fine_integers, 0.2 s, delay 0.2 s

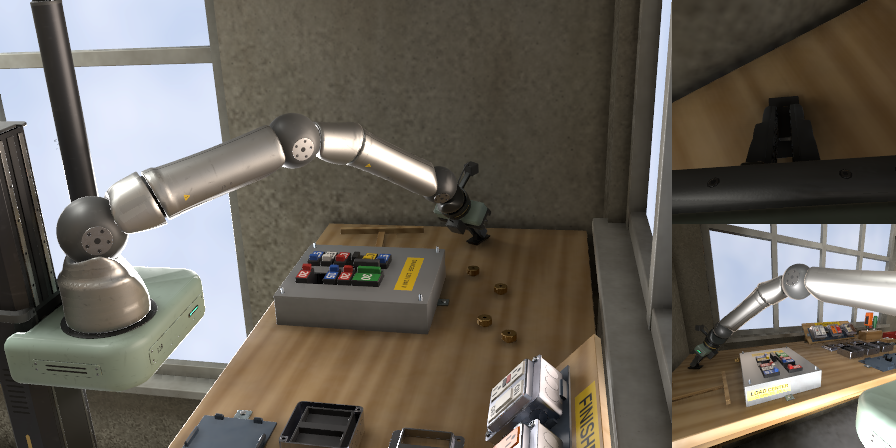R 625 608 26, 31 64 -71, 90 -44 -1, 11. Camera 779 -1079 703, -26 90 -36, 97 25 -7
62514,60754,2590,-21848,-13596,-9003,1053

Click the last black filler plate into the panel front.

65625,55254,5639,-19463,-16949,-7261,0
